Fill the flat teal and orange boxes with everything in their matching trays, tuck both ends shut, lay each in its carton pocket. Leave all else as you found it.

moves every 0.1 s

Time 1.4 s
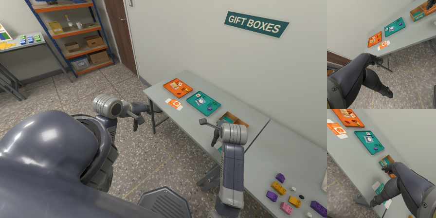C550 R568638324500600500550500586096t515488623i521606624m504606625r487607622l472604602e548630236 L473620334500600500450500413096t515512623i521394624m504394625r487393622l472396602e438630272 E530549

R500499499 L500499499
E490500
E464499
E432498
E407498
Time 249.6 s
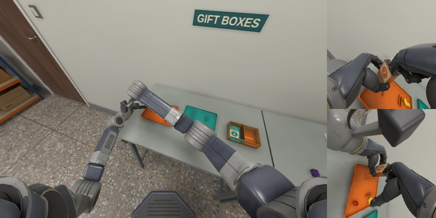C549 R478626372546587519441513580067t515488623i515596626m507543574r490540566l479539560e534598303 L468636385581534547550502413053t515490625i524423626m506422626r490457556l478458551e429629260 E500549

hold
Ri500496500 Lt501488499i500503500m500504499
hold
Ri500497500
Ri499497501
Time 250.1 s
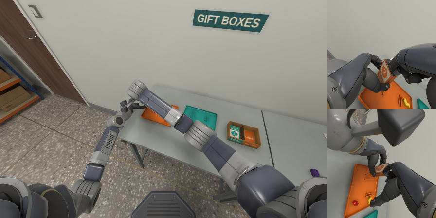C549 R478626372546587519441513580067t515488623i516597626m507543574r490540566l479539560e534598303 L468636385581534547550502413053t515490625i524422626m506422626r490457556l478458551e429629260 E500549

Ri499496501
Ri499495501
hold
hold
hold
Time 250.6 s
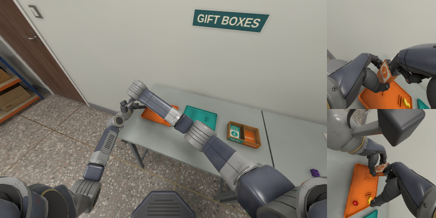C549 R478626372546587519441513580067t515488623i516597626m507543574r490540566l479539560e534598303 L468636385581534547550502413053t515490625i524422626m506422626r490457556l478458551e429629260 E500549

hold
hold
hold
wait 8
Ri499496501
hold
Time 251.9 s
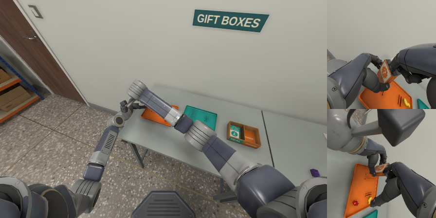C549 R478626372546587519441513580067t515488623i516597626m507543574r490540566l479539560e534598303 L468636385581534547550502413053t515490625i524422626m506422626r490457556l478458551e429629260 E500549

hold
hold
R502496498i499497500
R501493498
R500491497i499498500
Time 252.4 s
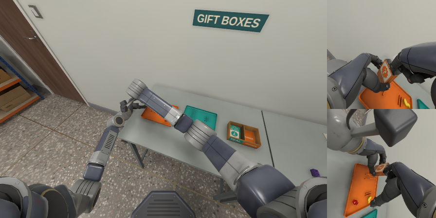C549 R478624372546587519441514580067t515488623i516596626m507543574r490540566l479539560e534598303 L468636385581534548550502413053t516490625i524422626m506422626r490457556l478458551e429629260 E500549

R499490497
R498490497
R498492497 Li499505499
R499495498
Ri500503499
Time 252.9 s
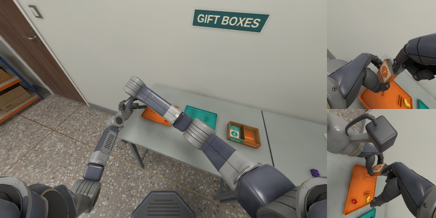C549 R477621371546587519441513580067t515488623i515595626m507543574r490540566l479539560e533596304 L467636385581534548550502413053t516489624i524422626m506421626r490457556l478458551e429629260 E500549

Ri500509498
Ri500510498
hold
hold
hold
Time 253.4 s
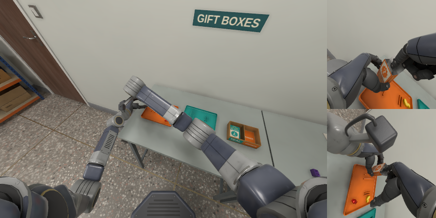C549 R477621371546587519442513580072t515488623i515605624m507543574r490540566l479539560e533596304 L467636385581534547550502413053t516489624i523422625m506421626r490457556l478458551e429629260 E500549

hold
hold
Lt499489499
hold
hold
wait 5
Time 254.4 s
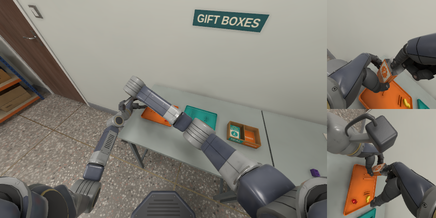C549 R477621371546587519442513580072t515488623i515605624m507543574r490540566l479539560e533596304 L467636385581534547550502413052t515489624i523422625m506421626r490457556l478458551e429629260 E500549

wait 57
Lt501489499m500506498
hold
hold
hold
hold
hold
hold
hold
hold
hold
hold
hold
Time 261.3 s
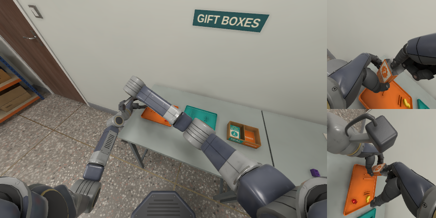C549 R477621371546587519442513580072t515488623i515605624m507543574r490540566l479539560e533596304 L467636385581534547550502413052t515489624i523422625m506422625r490457556l478458551e429629260 E500549

R499498497
R497498495
R495498495
R494500495
R494501495
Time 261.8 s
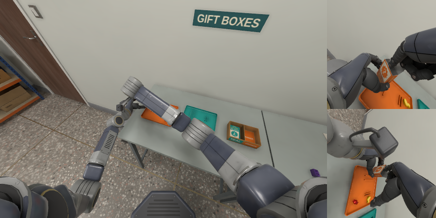C549 R474621369546587519442513580072t515488623i515605624m507543574r490540566l479539560e531596304 L467636385581534547550502413052t515489624i523422625m506422625r490457556l478458551e429629260 E500549

R495501495
R495502496
R496502496
R498501497
hold
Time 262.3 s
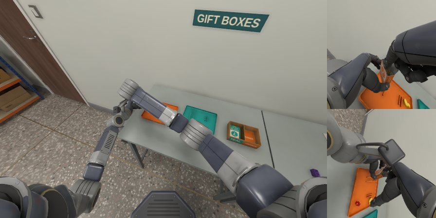C549 R472622368546586519442513580072t515488623i515605624m507543574r490540566l479539560e530596303 L467636385581534547550502413052t515489624i524422625m506423625r490457556l478458551e429629260 E500549

hold
hold
hold
Lt500489499m500503500
hold
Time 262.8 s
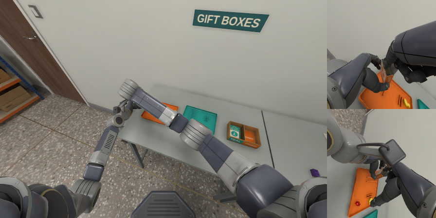C549 R472622368546587519442513580072t515488623i515605624m507543574r490540566l479539560e530596303 L467636385581534547550502413051t515488624i524421625m506424625r490457556l478458551e429629260 E500549

hold
hold
hold
hold
hold
hold
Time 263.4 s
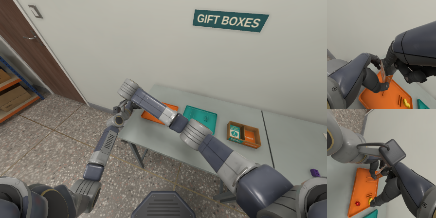C549 R472622368546587519442513580072t515488623i515605624m507543574r490540566l479539560e530596303 L467636385581534547550502413051t515488624i524421626m506423625r490457556l478458551e429629260 E500549

hold
hold
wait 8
Lt502490499i499507499
hold
hold
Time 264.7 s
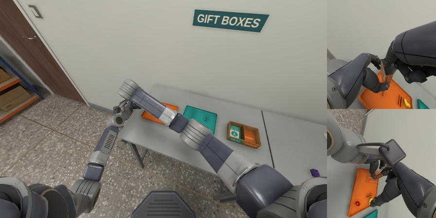C549 R472622368546587519442513580072t515488623i515605624m507543574r490540566l479539560e530596303 L467636385581534547550502413051t515488624i524421625m506423625r490457556l478458551e429629260 E500549

hold
hold
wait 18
Lt500490499m501502500
hold
hold
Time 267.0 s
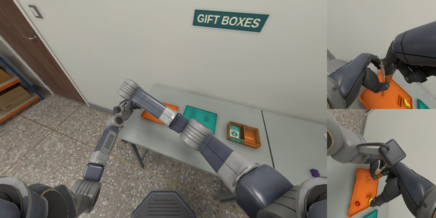C549 R472622368546587519442513580072t515488623i515605624m507543574r490540566l479539560e530596303 L467636385581534547550502413051t515488624i524421625m507423625r490457556l478458551e429629260 E500549

hold
hold
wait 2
Lm500496500
Lm501495501
hold
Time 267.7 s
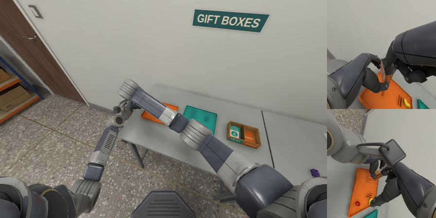C549 R472622368546587519442513580072t515488623i515605624m507543574r490540566l479539560e530596303 L467636385581534547550502413052t514487624i524420625m507419626r490457556l478458551e429629260 E500549

Lt502492500m501495501
Lm501495501
hold
Lt501491499m500497499
hold
hold
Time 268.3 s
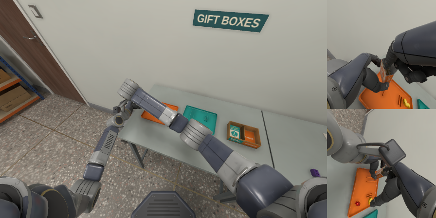C549 R472622368546587519442513580071t515488623i515605624m507543574r490540566l479539560e530596303 L467636385581534547550502413055t515487624i524420625m508413626r490457556l478458551e429629260 E500549

hold
hold
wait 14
R504499501
R508499504500500501500
R511499505499500502500
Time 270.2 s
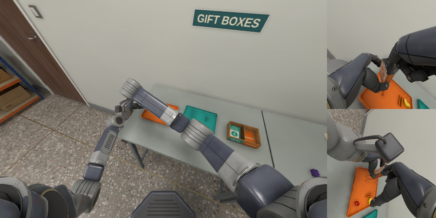C549 R474622369546587519441513580071t515488623i515605624m507543574r490540566l479539560e531596303 L467636385581534547550502413055t515487624i524420625m508413625r490457556l478458551e429629260 E500549

R512498505498499504500
R512497505497499506500
R513497505497500506500
R514498505497500506500
R513500505497500507500
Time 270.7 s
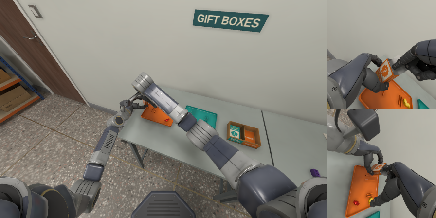C549 R479621372536592514439511579071t515488623i515605624m507543574r490540566l479539560e536598304 L467636385581534547550502413055t515487624i524420625m508413625r490457556l478458551e429629260 E500549

R513501506497500507500
R513502506496500506500
R512504505496500506500
R511505504497499506500
R510505504498499506500
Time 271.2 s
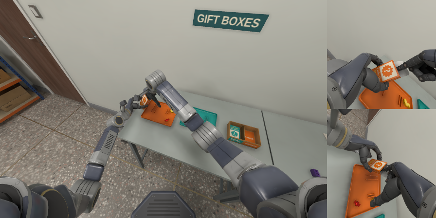C549 R485624376525597509437509578072t515488623i515605624m507543574r490540566l479539560e542601303 L467636385581534547550502413055t515487624i524420625m508413625r490457556l478458551e429629260 E500549

R509505503498500505500
R506503501
hold
R500499499500500501500
R500499499
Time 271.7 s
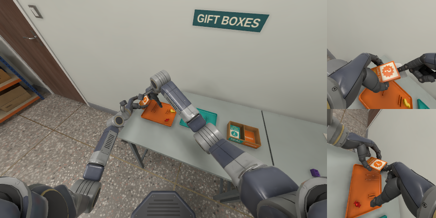C549 R486625376520598507437508577072t515488623i515605624m507543574r490540566l479539560e544602303 L467636385581534547550502413055t514487624i524420625m508413625r490457556l478458551e429629260 E500549

hold
Ri501501500
hold
hold
hold
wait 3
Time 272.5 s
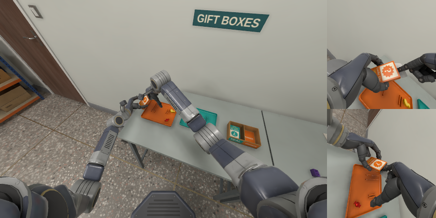C549 R486625376520598507437508577072t515488623i516606624m507543574r490540566l479539560e544602302 L467636385581534547550502413055t514487624i524420625m508413625r490457556l478458551e429629260 E500549

Ri499500500
hold
hold
hold
hold
hold
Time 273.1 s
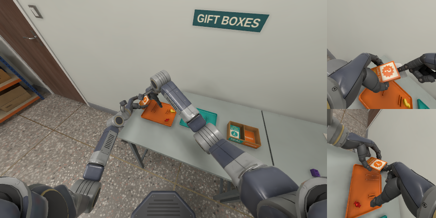C549 R486625376520598507437508577072t515488623i515605624m507543574r490540566l479539560e544602302 L467636385581534547550502413055t514487624i524420625m508413625r490457556l478458551e429629260 E500549

Ri500501500
hold
hold
hold
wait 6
Ri501502499
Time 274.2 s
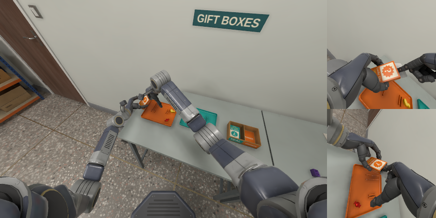C549 R486625376520598507437508577071t515488623i515605624m507543574r490540566l479539560e544602302 L467636385581534547550502413055t514487624i524420625m508413625r490457556l478458551e429629260 E500549

hold
hold
hold
Ri500505498
hold
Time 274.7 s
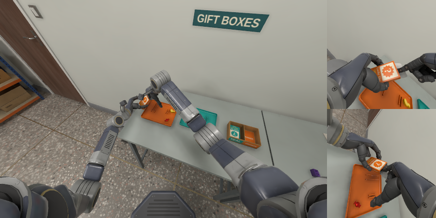C549 R486625376520598507437508577071t515488623i516604624m507543574r490540566l479539560e544602302 L467636385581534547550502413055t514487624i524420625m508413625r490457556l478458551e429629260 E500549

hold
Ri499505498
hold
hold
hold
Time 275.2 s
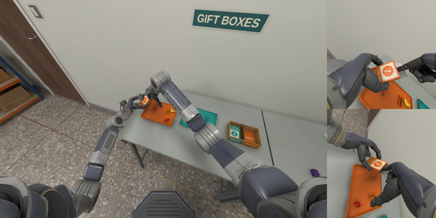C549 R486625376520598507437508577073t515488623i515608623m507543574r490540566l479539560e544602302 L467636385581534547550502413055t514487624i524420625m508413625r490457556l478458551e429629260 E500549

Ri500501499
Lm498504500
Lm498503500
Ri500502499
Lm498503500
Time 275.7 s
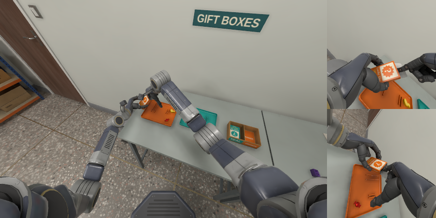C549 R486625376520598507437508577071t515488623i515605624m507543574r490540566l479539560e544602302 L467636385581534547550502413054t514487624i524420625m506416626r490457556l478458551e429629260 E500549

hold
hold
Li500506499m498502501
hold
hold
hold
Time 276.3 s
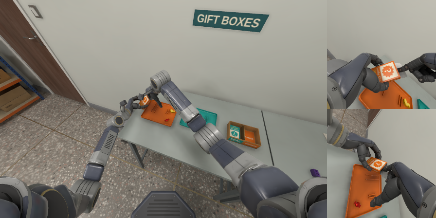C549 R486625376520598507437508577071t515488623i515605624m507543574r490540566l479539560e544602302 L467636385581534547550502413053t514487624i524420625m503417627r490457556l478458551e429629260 E500549

hold
Ri500505498
R501498499i501505497
R502494498i501505497
R503491498
R503489498i500502499
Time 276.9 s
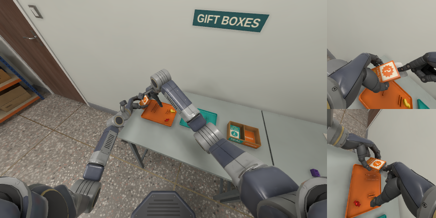C549 R487623376521598507437508577072t515488623i516606624m507543574r490540566l479539560e544602303 L467636385581534547550502413053t515487624i524420625m503417627r490457556l478458551e429629260 E500549

R502489498i499500500
hold
R501498499
hold
hold
hold
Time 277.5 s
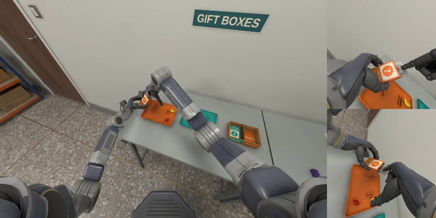C549 R487620376521598507437508577072t515488623i515606624m507543574r490540566l479539560e544601303 L467636385581534547550502413053t515487624i524420625m503417627r490457556l478458551e429629260 E500549

hold
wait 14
R500500497499501500500 L500499498
R499506489497504504500 L498502491497504505500
R497512481495507509500 L495505484495508509500
R496515476495509511500 L494506481494509511500
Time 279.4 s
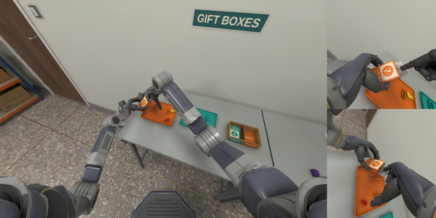C549 R486624370512599501442507582072t515488623i515606624m507543574r490540566l479539560e544604301 L466638380581543540543502410053t515487624i524420625m503417627r490457556l478458551e428629259 E500549

R495515475494510511500 L494507481494509511500
R495515475494510511500 L494507481494510511500
R494515475494509511500 L494507481494510511500
R494515475494509511500 L494508481494510511500
R495515476494510511500 L495508481494510511500e488496501
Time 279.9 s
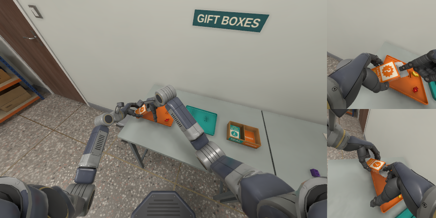C549 R482633357491599489457506590072t515488623i515606624m507543574r490540566l479539560e546616290 L462643369575563519526498404053t515487624i524420625m503417627r490457556l478458551e425629257 E500549

R495515476494509511500 L494508481494510511500
R495515476494509511500 L494509481494509511500
R496518481495507508500 L496513485495507508500
R498520488497504505500 L498517491497505505500
R499517494 L500516496
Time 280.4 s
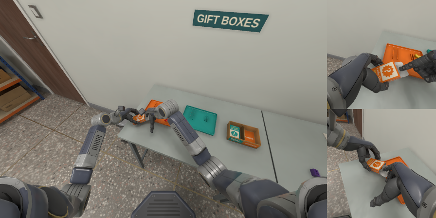C549 R479642347474595483468508594072t515488623i515606624m507543574r490540566l479539560e547624278 L459651362566575504514493401053t515487624i524420625m503417627r490457556l478458551e422628257 E500549

R500512498 L501512498
R501506499500500500500 L501506499500500501500
hold
hold
hold
hold
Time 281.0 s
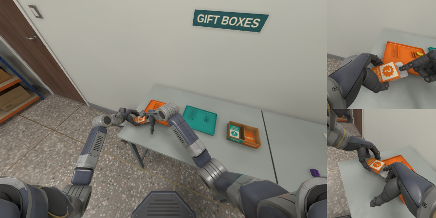C549 R479645347474595483468508594072t515488623i515606624m507543574r490540566l479539560e548625277 L459654362566575504514493401053t515487624i524420625m503417627r490457556l478458551e422628256 E500549

hold
R500499500
hold
hold
hold
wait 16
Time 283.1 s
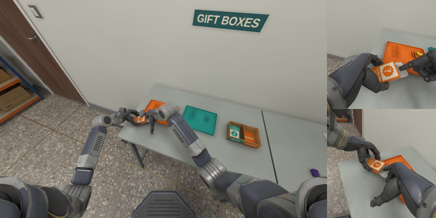C549 R479645348474595483468508594072t515488623i515606624m507543574r490540566l479539560e548625277 L459654362566575504514493401053t515487624i524420625m503417627r490457556l478458551e422628256 E500549

R497498499
R495496498
R494494498e500496506
R495494499
R495496499
